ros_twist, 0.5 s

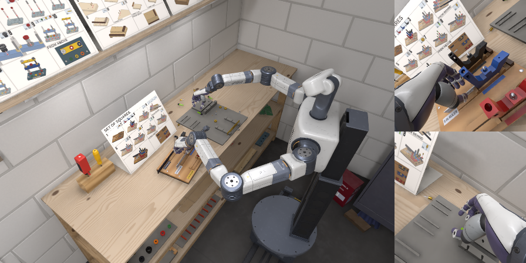R 733 -198 103, 3 25 -97, 100 -10 0, 20, tips 15 22 124, 15 71 125, 6 44 74, -10 40 66, -21 39 59. L 670 174 78, 3 -4 -100, -96 28 -4, 19, tips 15 -30 125, 21 -64 125, 4 -63 125, -12 -64 122, -28 -66 110. Base. Camera 216 1123 1253, 26 -67 -70, -93 -36 -1

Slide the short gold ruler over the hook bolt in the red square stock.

right_twist: {linear: {x: 0.000, y: 0.000, z: 0.000}, angular: {x: 0.00, y: 0.00, z: 0.00}}
right_gripper: {position: 0.020}
right_thumb: {thumb_x: 0.000, thumb_y: 0.000, thumb_z: 0.000}
right_index: {index_x: 0.000, index_y: 0.000, index_z: 0.000}
right_middle: {middle_x: 0.000, middle_y: 0.000, middle_z: 0.000}
right_ring: {ring_x: 0.000, ring_y: 0.000, ring_z: 0.000}
right_little: {little_x: 0.000, little_y: 0.000, little_z: 0.000}
left_twist: {linear: {x: -0.001, y: -0.001, z: 0.078}, angular: {x: 0.00, y: 0.00, z: 0.00}}
left_gripper: {position: 0.019}
left_thumb: {thumb_x: 0.000, thumb_y: 0.000, thumb_z: 0.000}
left_index: {index_x: 0.000, index_y: 0.000, index_z: 0.000}
left_middle: {middle_x: 0.000, middle_y: 0.000, middle_z: 0.000}
left_ring: {ring_x: 0.000, ring_y: 0.000, ring_z: 0.000}
left_little: {little_x: 0.000, little_y: 0.000, little_z: 0.000}
cmd_vel: {linear: {x: 0.000, y: 0.000}, angular: {z: 0.000}}
